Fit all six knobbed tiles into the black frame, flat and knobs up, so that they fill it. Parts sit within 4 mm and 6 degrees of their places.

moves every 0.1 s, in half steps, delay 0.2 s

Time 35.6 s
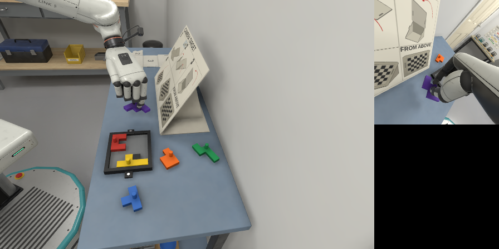C542 R461615402499600500563500423000t521553676i524581677m509563590r486558581l469558573e352520380

R509496410501436498500t501516495r500502499
R508496421501444498500
R507498431501454498500
R506498444501462498500
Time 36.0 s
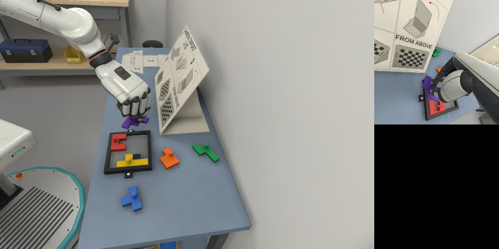C542 R463615382498600500593501464000t521553676i524581677m509564589r486561580l469559572e339513366

R505502453501468498500
R504510463501476496500
R504520472501484498500
R501528483500490500500
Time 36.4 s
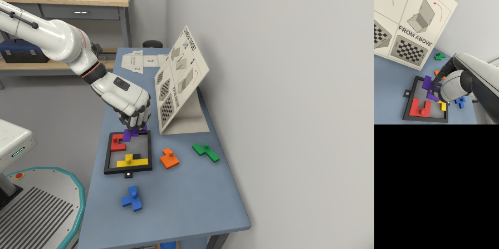C542 R464616371499600499600501491000t521554676i524581677m509564589r486561579l469559572e335512362

R500530492
R497526497
R497516497
R498508499
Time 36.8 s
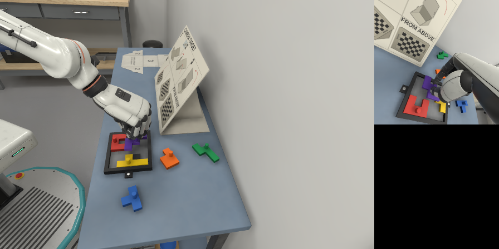C542 R465622368499600499600501498000t521554676i524581677m509564589r486561579l469559572e338513361

hold
hold
hold
R498498499501498498500
R498502499
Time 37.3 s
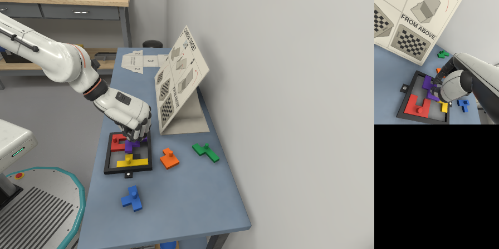C542 R465624368500600499600500497000t521554676i524581677m509564589r486561579l469559572e339513361

R498504499501498498500
R496508499
R496510499
R498510499
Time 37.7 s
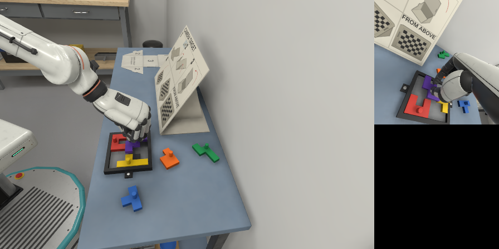C542 R465624368501600500600499499000t521554676i524581677m509564589r486561579l469559572e339513360

R500508500
R500508500
R500506500500502500500
hold
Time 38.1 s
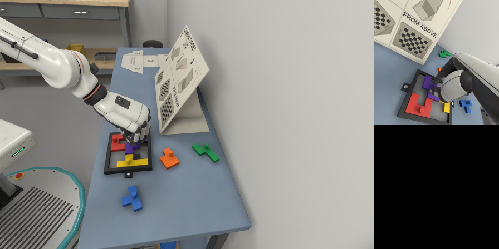C542 R465627368501600500600499499000t521554676i524581677m509564589r486561579l469559572e340513360

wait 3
Rt502512496i501488496
Rt500504499i500496499
Rt500499500i500501500
Rt500499500i500501500
R498500499t500498500i500502500
hold
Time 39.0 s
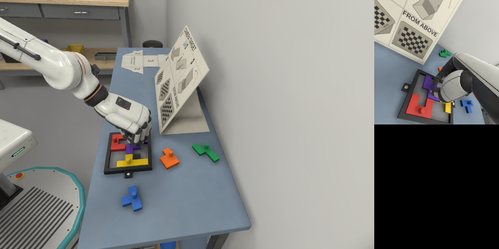C542 R465628368501600500600499498000t521552676i524583678m509564589r486561579l469559572e340514361

hold
hold
R498496499t500498500i500501500m500500502r500499501l500499501
R498488499t500497500i499501500m500497505r500498506l501497504
R499476498t501497500i499501500m500498510r500498505l500498504
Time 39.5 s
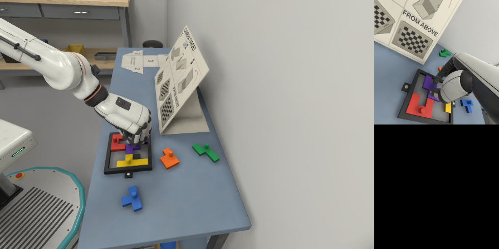C542 R465628368501600500600499498002t521550676i523584678m509564589r486561579l469559572e341514361

R504464499t501498500i499501500m499500507r500498509l501498508
R510460499500498500500m500500504l501500505
R531464499500494500500m500500503r500499507l501500503
R556472500500492500500m500500503r500500503l501500502
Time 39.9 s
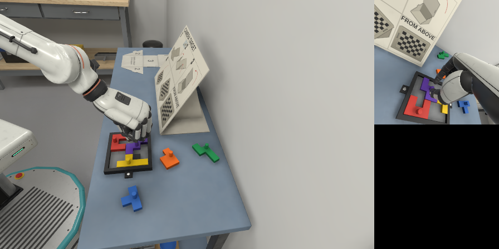C542 R465622368501600500600499498005t521547676i523586678m509562598r486558588l469556579e339513360

R588486501501490502500m500500503r500500503l500500502
R613494502500486500500i499500500m499500503l500500502
R625498501502484499500m500500503l500500502
R627498500501484498500m500500503
